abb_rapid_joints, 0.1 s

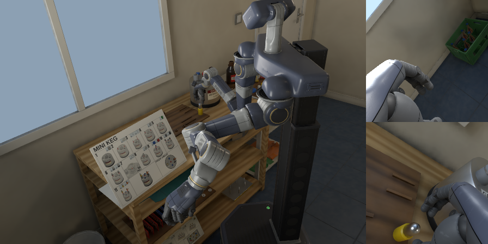R joints 69 12 -12 111 -1 -85 5, 298 -544 111, 0 0 -100, 47 -88 0, 44, tips 15 17 124, 24 76 126, 6 76 126, -10 40 66, -21 39 60. L joints 3 73 69 97 -39 -99 -64, 445 502 257, 0 0 -100, -95 -33 0, 45, tips 15 -17 124, 24 -76 126, 7 -77 125, -10 -40 66, -21 -40 60. Torso joints 600. Base. Camera 406 1125 979, 1 -85 -52, -100 4 -8
T_ROB_R: MoveAbsJ [69.2,11.6,-12.3,110.6,-0.8,-85.1,5.4], vmax, fine, tool0;
T_ROB_R: g_MoveTo 44.4;
T_ROB_R: Set_thumb [14.6,17.1,124.4];
T_ROB_R: Set_index [23.9,76.3,125.6];
T_ROB_R: Set_middle [6.4,76.5,125.7];
T_ROB_R: Set_ring [-10.0,40.5,65.8];
T_ROB_R: Set_little [-21.0,38.8,59.6];
T_ROB_L: MoveAbsJ [2.8,73.2,68.8,96.8,-38.6,-98.7,-64.4], vmax, fine, tool0;
T_ROB_L: g_MoveTo 44.6;
T_ROB_L: Set_thumb [15.0,-16.8,124.1];
T_ROB_L: Set_index [23.8,-76.2,125.5];
T_ROB_L: Set_middle [6.6,-76.6,125.4];
T_ROB_L: Set_ring [-9.9,-40.4,66.1];
T_ROB_L: Set_little [-21.0,-39.5,59.6];
Set_torso [600.4];
Set_base [0.0,0.0,0.0];

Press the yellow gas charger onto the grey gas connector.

T_ROB_R: MoveAbsJ [69.2,11.8,-12.2,110.4,-0.8,-85.0,5.4], vmax, fine, tool0;
T_ROB_R: Set_thumb [14.7,17.1,124.4];
T_ROB_R: Set_index [24.3,76.9,125.5];
T_ROB_R: Set_middle [6.4,77.1,125.2];
T_ROB_R: Set_ring [-10.0,40.4,65.0];
T_ROB_R: Set_little [-21.2,39.2,59.4];
T_ROB_L: g_MoveTo 44.4;
T_ROB_L: Set_thumb [15.1,-16.8,124.1];
T_ROB_L: Set_index [23.8,-75.9,125.5];
T_ROB_L: Set_ring [-10.0,-40.5,65.3];
T_ROB_L: Set_little [-20.7,-39.5,59.7];
